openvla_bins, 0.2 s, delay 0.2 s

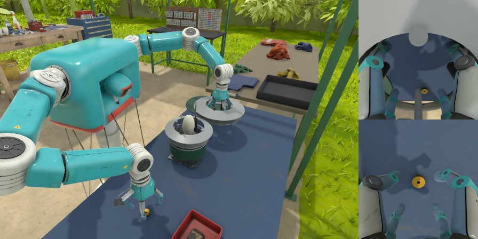R -119 293 690, 0 85 53, -9 -53 84, 71, tips 0 -43 123, 42 0 123, 0 42 123, -42 0 123. L 210 -50 1080, -1 84 54, 25 53 -81, 112, tips 0 63 125, 63 0 126, 0 -62 126, -62 0 126. Base. Camera 679, 1 -84 -54

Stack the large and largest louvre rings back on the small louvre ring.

128 128 128 128 128 128 146 128 128 128 128 128 128 128 128 128 128 128 128 127 98 107 128 128 128 255 128 128 128 128 128 128 128 128 128 128 128 128 128 128 128
